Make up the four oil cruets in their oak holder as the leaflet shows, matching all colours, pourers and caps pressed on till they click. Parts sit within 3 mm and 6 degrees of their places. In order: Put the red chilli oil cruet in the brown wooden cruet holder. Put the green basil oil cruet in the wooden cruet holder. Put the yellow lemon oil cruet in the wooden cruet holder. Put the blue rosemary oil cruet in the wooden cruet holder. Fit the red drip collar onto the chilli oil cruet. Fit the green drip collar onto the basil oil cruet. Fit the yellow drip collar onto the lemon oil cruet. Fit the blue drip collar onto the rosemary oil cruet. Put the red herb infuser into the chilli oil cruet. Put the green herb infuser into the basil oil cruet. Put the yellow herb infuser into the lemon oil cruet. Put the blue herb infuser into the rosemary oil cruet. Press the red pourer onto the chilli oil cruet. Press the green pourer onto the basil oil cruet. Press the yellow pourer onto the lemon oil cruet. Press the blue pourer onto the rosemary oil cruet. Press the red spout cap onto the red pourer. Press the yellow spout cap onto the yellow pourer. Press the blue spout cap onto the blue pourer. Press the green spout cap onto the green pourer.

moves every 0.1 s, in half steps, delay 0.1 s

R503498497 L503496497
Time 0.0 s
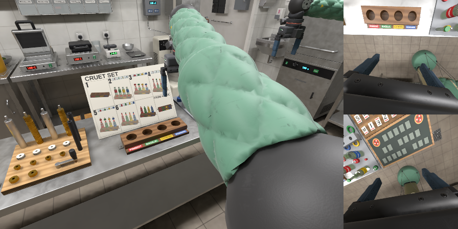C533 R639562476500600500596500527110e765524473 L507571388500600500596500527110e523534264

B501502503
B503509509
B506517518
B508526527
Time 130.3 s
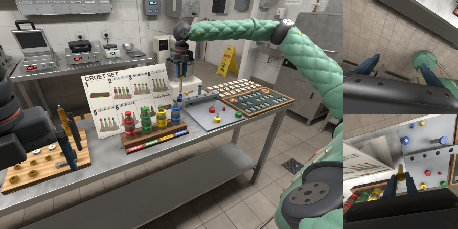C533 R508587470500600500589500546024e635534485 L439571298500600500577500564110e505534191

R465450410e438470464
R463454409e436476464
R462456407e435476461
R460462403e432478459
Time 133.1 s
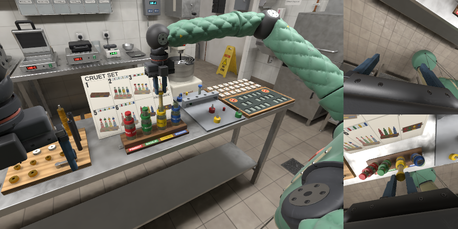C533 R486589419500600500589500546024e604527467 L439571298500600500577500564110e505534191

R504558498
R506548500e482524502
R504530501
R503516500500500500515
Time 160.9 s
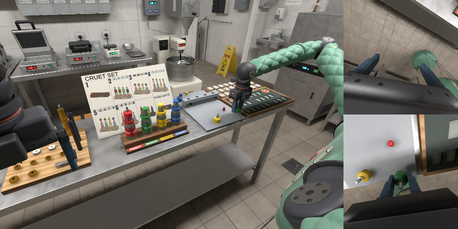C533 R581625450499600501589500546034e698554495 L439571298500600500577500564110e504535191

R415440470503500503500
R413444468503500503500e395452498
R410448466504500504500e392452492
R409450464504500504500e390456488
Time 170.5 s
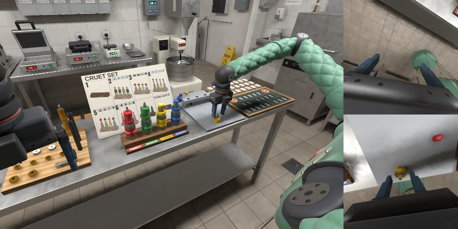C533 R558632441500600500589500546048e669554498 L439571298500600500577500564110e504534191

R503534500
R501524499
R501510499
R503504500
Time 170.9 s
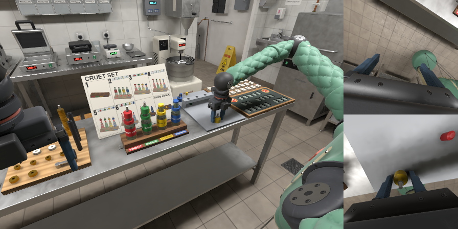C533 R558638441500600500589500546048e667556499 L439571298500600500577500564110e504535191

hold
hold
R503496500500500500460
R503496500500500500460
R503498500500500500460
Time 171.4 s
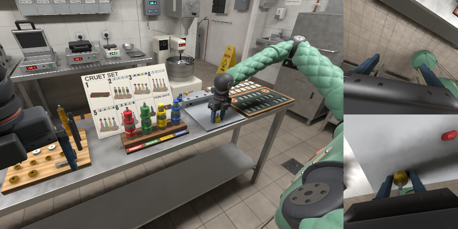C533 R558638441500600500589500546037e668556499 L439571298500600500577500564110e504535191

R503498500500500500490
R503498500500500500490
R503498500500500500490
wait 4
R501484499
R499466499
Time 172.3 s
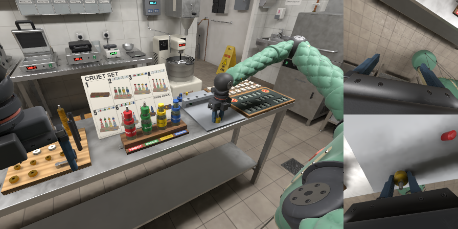C533 R558638441500600500589500546034e668556498 L439571298500600500577500564110e504535191

R487438494501500501500
R471418490e472458486
R452408484503500503500e451448480
R438410480506498502500e436448478
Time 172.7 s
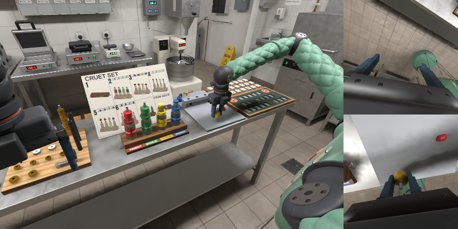C533 R553624440500600501589500546034e663548496 L439571298500600500577500564110e505535191

R429420477506500502500e425452476
R423424475504500504500e419458474
R416428474506500505500e412460470
R415434472507500504500e410462466
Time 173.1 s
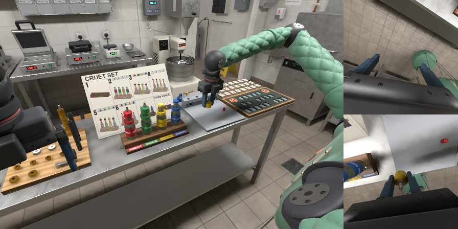C533 R537607435498600505589500546034e648538490 L439571298500600500577500564110e504534191

R412440473507500504500e409464461
R409444470506500505500e407470460
R405448469506500505500e404474457
R403452470509500505500e404476452
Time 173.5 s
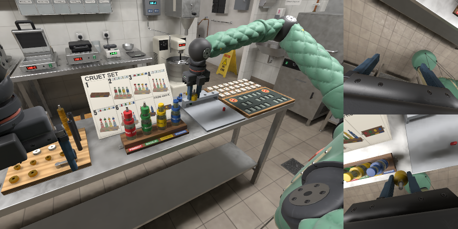C533 R518596429495599509589500546034e630530481 L439571298500600500577500564110e505534191

R402460469509500505500e402480448
R402470469509500505500e402488448
R410486471506500505500e409498451
R425504476506500505500e421506459
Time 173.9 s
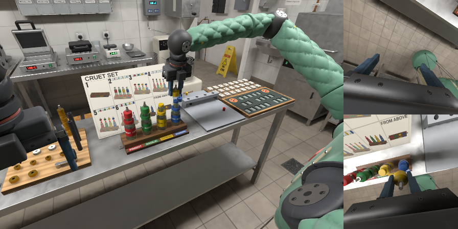C533 R496588422493599515589499546034e611526471 L439571298500600500577500564110e505534191

R451522486e442516475
R473534492
R491532498
R500520500
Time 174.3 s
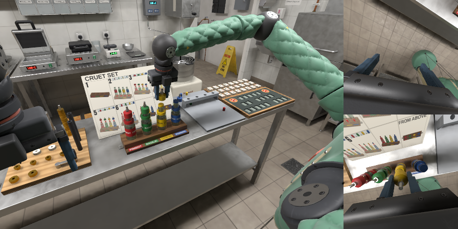C533 R486594419491598517589500546034e604529468 L439571298500600500577500564110e505534191

R504508498
hold
hold
hold
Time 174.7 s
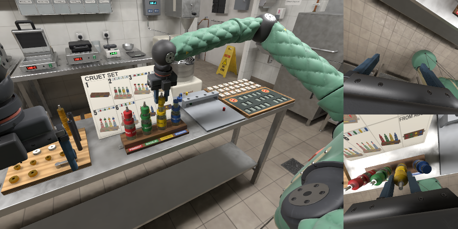C533 R486596419491598517589500546034e603529468 L439571298500600500577500564110e505534191

R501508501
R501518501
R503520500
R504514498501500501500
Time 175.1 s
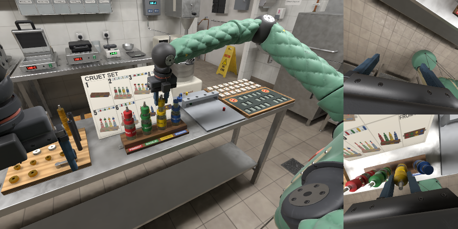C533 R486599419491598517589500546034e603531469 L439571298500600500577500564110e505534191

R503508500
R500500506499498499500
R500498506487498494500
R502500504475500489500
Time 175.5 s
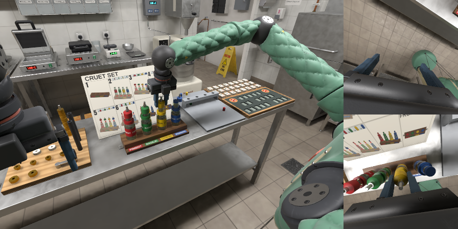C533 R486601420493599514589500546034e602533470 L439571298500600500577500564110e505534191

R503504500474500487500
R504504498481500491500
R505500497491500495500
hold
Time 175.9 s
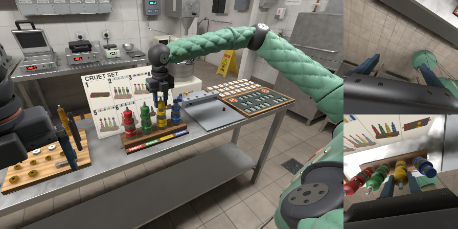C533 R486602420500600500589500546034e602539473 L439571298500600500577500564110e505534191

hold
hold
hold
hold
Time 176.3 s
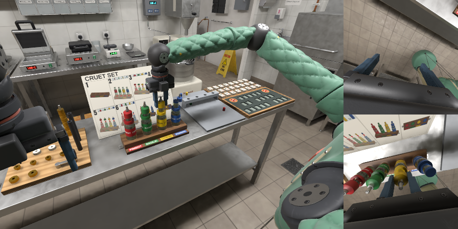C533 R486602420500600500589500546034e601539473 L439571298500600500577500564110e505534191

R501498501
hold
R503498500
hold
hold
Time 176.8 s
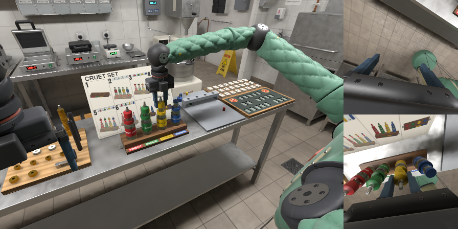C533 R486602420500600500589500546034e601540473 L439571298500600500577500564110e505534191

hold
R503500500e490502494
R503506500
R504514498
R504518498
R503522500
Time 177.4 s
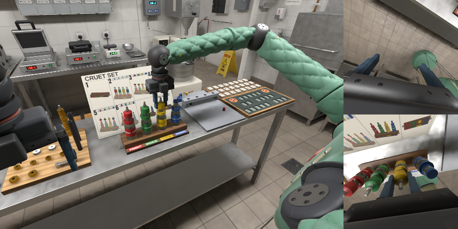C533 R486603420500600500589500546034e601539473 L439571298500600500577500564110e505534191

R503524500
R501522501
R501512501
R501502501500500500514
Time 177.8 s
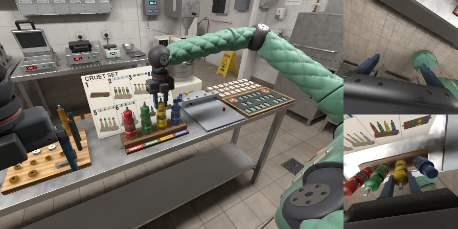C533 R486604420500600500589500546034e601540473 L439571298500600500577500564110e504534192

R504500501
hold
hold
hold
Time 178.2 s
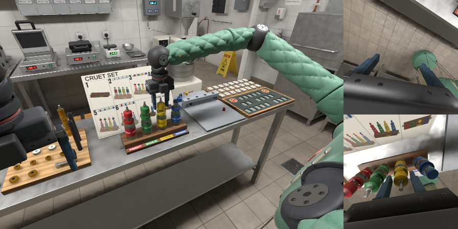C533 R486604420500600500589500546048e601540473 L438571298500600500577500564110e505534191

R504494498500500500500
hold
hold
hold
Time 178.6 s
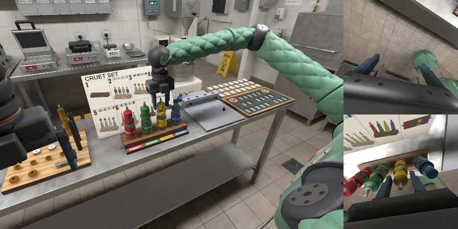C533 R486604420500600500589500546048e601540473 L439571298500600500577500564110e505534191

R503484500
R503466500
R503444500
R504434501e495476485
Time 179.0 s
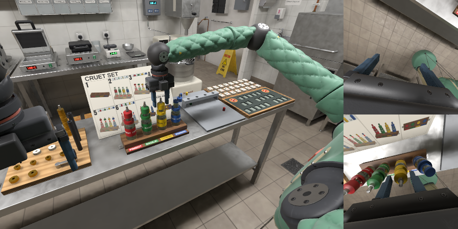C533 R486598420500600500589500546048e602538472 L439571298500600500577500564110e505534191

R513436509e505472488
R525448523e517484502
R545460548e540496522
R562474571e557504535
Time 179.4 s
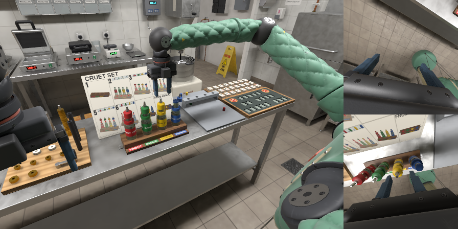C533 R491587425500600500589500546048e609533473 L439571298500600500577500564110e505534191

R569486585e566510540
R566496591e565516539
R559504596e560522538
R551510599e554528535
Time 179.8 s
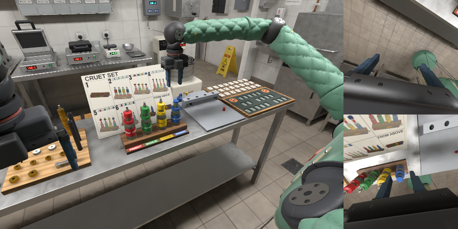C533 R504586444500600500589500546048e625535482 L439571298500600500577500564110e505534191

R543516602e546530530
R536522604e538532526
R529528606e530534524
R520532604
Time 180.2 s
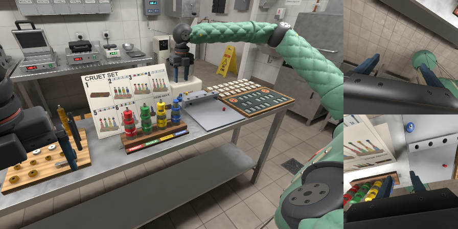C533 R511591466500600500589500546048e636541489 L439571298500600500577500564110e505534191

R513540605
R506546599
R499556598
R495564590e485542511
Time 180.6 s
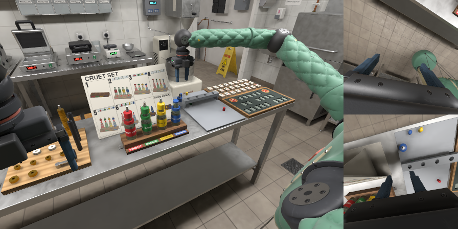C533 R512601488500600500589500546048e639549493 L439571298500600500577500564110e505534191

R494572573e481542510
R496574550e479542508
R497568524
R501554511
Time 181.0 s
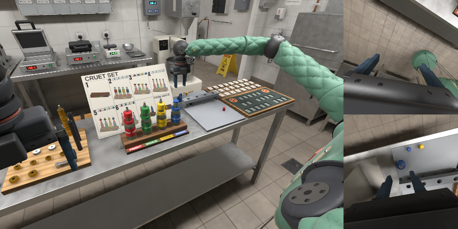C533 R511617499500600500589500546048e638557495 L439571298500600500577500564110e505534191

R503538503
R503520500
R501508499
hold
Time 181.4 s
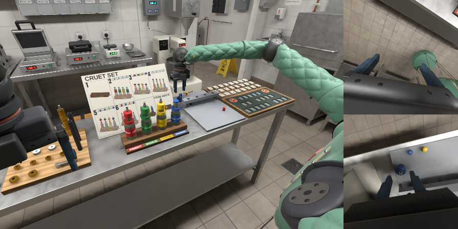C533 R511623500500600500589500546048e638560496 L439571298500600500577500564110e505534191

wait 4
R504496498
hold
hold
hold
R504514498
R504532498
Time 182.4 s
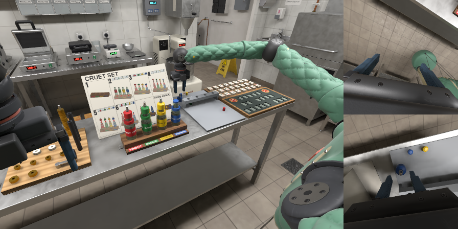C533 R511623499500600500589500546048e638560496 L439571298500600500577500564110e505534191

R503546500
R501546499
R503544500e486520501
R503536500
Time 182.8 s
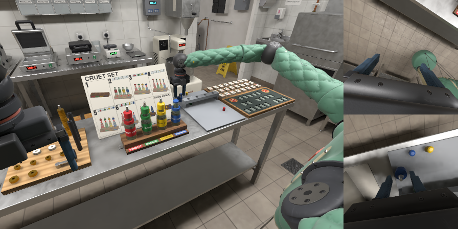C533 R511633499500600500589500546048e637565497 L439571298500600500577500564110e505534191

R503520500
R504510498
R503502500
hold
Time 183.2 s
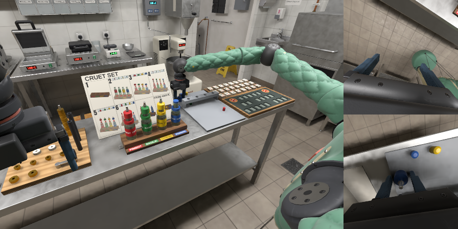C533 R511638499500600500589500546048e637566497 L439571298500600500577500564110e505534191

hold
R503496500500500500460
R503496500500500500460
R501496499500500500460
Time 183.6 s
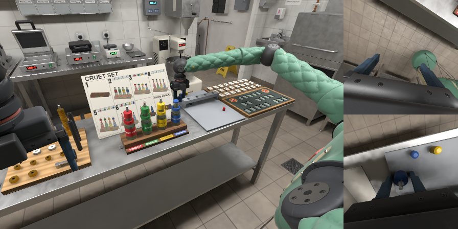C533 R511638499500600500589500546034e637566497 L439571298500600500577500564110e505534191

R501496499500500500466
hold
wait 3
R503482500
R504466498
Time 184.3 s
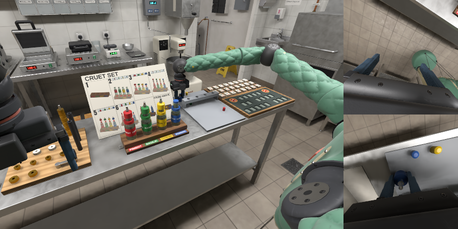C533 R511638499500600500589500546033e637566497 L439571298500600500577500564110e505534191

R508442488501500501500
R514424475
R523414453503500503500
R530418433503500503500e516452491
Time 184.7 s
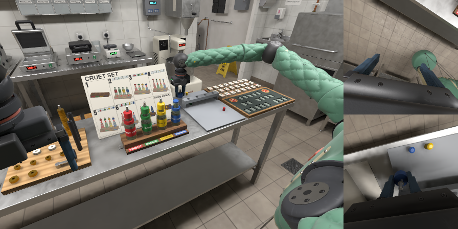C533 R512625496499600501589500546033e640559496 L439571298500600500577500564110e505534191

R529426419506500502500
R524430409506500502500
R519438407506500502500
R512442406506500502500
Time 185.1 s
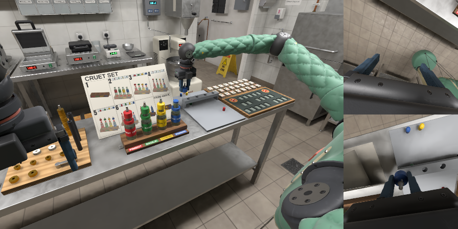C533 R517610478497600506589500546033e645549494 L439571298500600500577500564110e505535191

R504442399506500502500e476456479
R496446400504500504500e466456475
R486450399504500504500e455460473
R476456401506500502500e444462469
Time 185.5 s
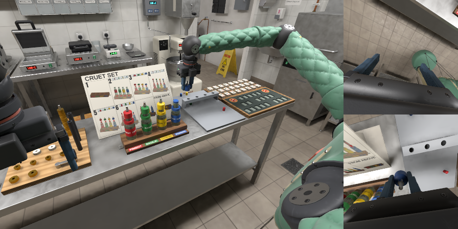C533 R517599457495599510589500546033e640539489 L439571298500600500577500564110e505534191

R466460403507500504500e431464463
R461468406507500504500e425468460
R458478415504500504500e425474460
R461490430504500504500
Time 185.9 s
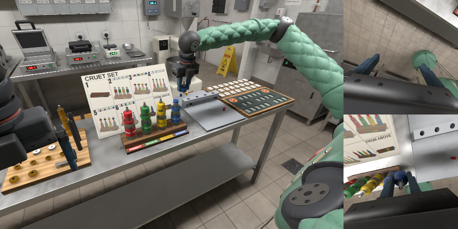C533 R509591437493599516589499546033e627530481 L439571298500600500577500564110e505534191

R472508451
R481518470
R492520488501500501500
R498518496
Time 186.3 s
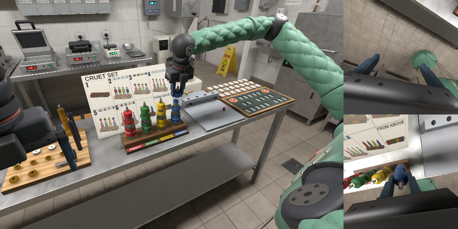C533 R503594428491598517589500546033e620530478 L439571298500600500577500564110e505534191

hold
hold
hold
R506508500
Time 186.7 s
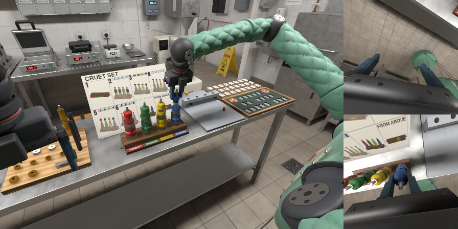C533 R503596428491598518589500546033e619531478 L439571298500600500577500564110e505534191

R506520500
R504522498
R504516498
R501506501
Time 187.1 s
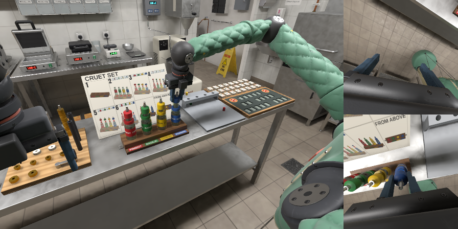C533 R503600427491598518589500546033e618533478 L439571298500600500577500564110e505534191

R500500506497500500500
R500498506486500495500
R503502503475500489500
R503504500475500486500e484534509
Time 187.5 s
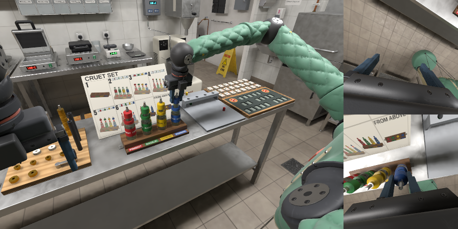C533 R503601428494599511589500546033e618537481 L439571298500600500577500564110e505534191

R503502497481500491500
R504498496490500496500
hold
R503496500
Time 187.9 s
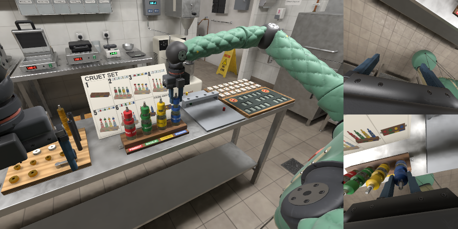C533 R503602428500600500589501546033e618540482 L439571298500600500577500564110e505534191

hold
hold
R503498500
hold
